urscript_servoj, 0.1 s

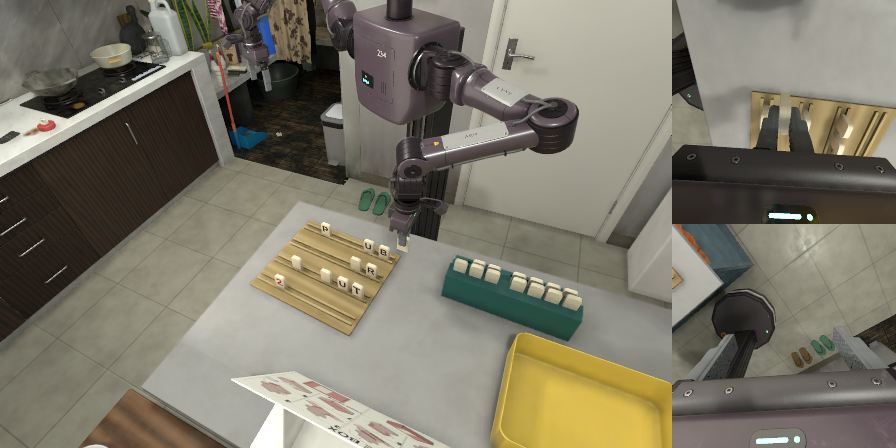R joints 7 132 1 125 -70 39 130, 354 -370 390, 0 0 -100, 0 -100 0, 110. L joints 86 91 -104 130 -76 -11 65, 301 349 157, 0 0 -100, 89 45 0, 11. Torso joints 837. Base. Camera 825 894 943, -36 -63 -69, -83 55 -6
servoj([0.1236, 2.3088, 0.0241, 2.1771, -1.2214, 0.6817, 2.2645]) # right
rq_move(0) # right
servoj([1.5064, 1.5917, -1.8178, 2.2726, -1.3225, -0.1977, 1.1276]) # left
rq_move(230) # left
set_torso([0.837])
set_base([0.000, 0.000, 0.0000])

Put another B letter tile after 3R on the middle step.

servoj([0.1197, 2.3082, 0.0242, 2.1765, -1.2193, 0.6784, 2.2655]) # right
servoj([1.4638, 1.8744, -1.7833, 2.3235, -1.3091, -0.1874, 0.9014]) # left
rq_move(255) # left
